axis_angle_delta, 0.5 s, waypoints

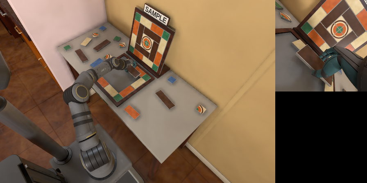R 555 358 64, 20 0 -98, 98 0 20, 43, tips 12 12 104, 18 68 106, 3 68 106. Base. Camera 60 -252 960, 38 41 -83, 74 -67 1

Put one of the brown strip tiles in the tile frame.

position: -0.2 -0.1 -2.7; rotation: -0.86 0.43 -0.29 2.3; gripper: 2.9; thumb: 0.0 1.1 -0.1; index: 0.0 -0.7 0.0; middle: 0.0 -0.5 -0.1
base: 0.0 0.0 0.0
